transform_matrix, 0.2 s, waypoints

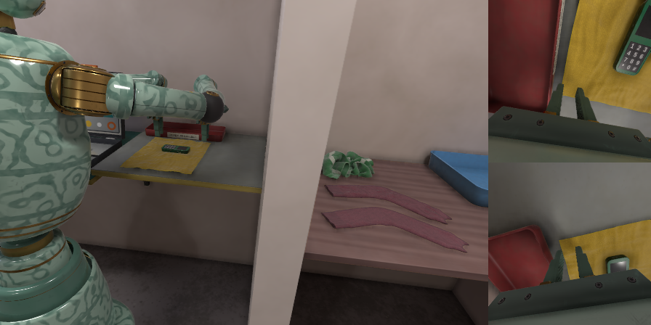R 596 -272 97, 0 0 -100, -97 -23 0, 24. L 549 -75 98, 0 0 -100, -97 -24 0, 24. Base. Camera -387 -776 499, 86 28 -42, 34 -94 7
right matrix: 0.232 -0.973 0.004 0.596 -0.973 -0.232 0.002 -0.272 -0.001 -0.005 -1.000 0.097; gripper: 0.024
left matrix: 0.242 -0.970 0.004 0.549 -0.970 -0.242 -0.001 -0.075 0.002 -0.004 -1.000 0.098; gripper: 0.024
base: 0.000 0.000 0.000

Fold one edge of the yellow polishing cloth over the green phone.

right matrix: 0.239 -0.971 0.003 0.597 -0.971 -0.239 0.004 -0.272 -0.003 -0.004 -1.000 0.081
left matrix: 0.242 -0.970 0.003 0.547 -0.970 -0.242 -0.002 -0.069 0.003 -0.003 -1.000 0.080
